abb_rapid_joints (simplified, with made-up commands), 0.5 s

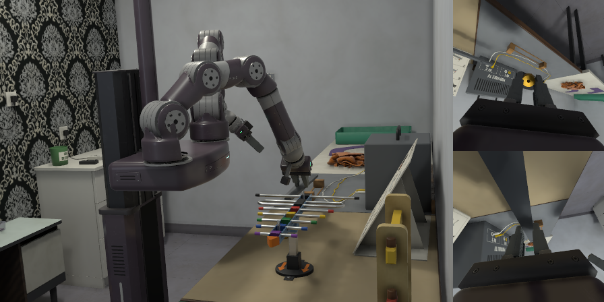R joints -52 50 24 79 -64 -24 37, 343 308 127, 7 67 -74, -100 10 0, 21. L joints 100 20 32 112 -93 -42 23, 142 560 210, 62 29 -73, -42 91 0, 24. Torso joints 744. Base. Camera 596 -1479 535, -27 95 -16, 96 27 -6
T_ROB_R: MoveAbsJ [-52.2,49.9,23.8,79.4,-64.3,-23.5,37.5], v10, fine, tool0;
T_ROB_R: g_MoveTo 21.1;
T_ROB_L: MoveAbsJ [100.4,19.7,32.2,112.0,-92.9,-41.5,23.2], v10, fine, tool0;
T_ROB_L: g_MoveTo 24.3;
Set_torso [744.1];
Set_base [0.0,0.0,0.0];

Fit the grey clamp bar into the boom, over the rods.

T_ROB_R: MoveAbsJ [-41.8,32.4,29.0,97.1,-68.4,-29.6,30.9], v300, fine, tool0;
T_ROB_R: g_MoveTo 0.0;
T_ROB_L: MoveAbsJ [83.3,14.3,32.7,118.3,-93.6,-37.4,21.8], v300, fine, tool0;
T_ROB_L: g_MoveTo 0.0;
Set_base [0.1,-0.1,0.0];
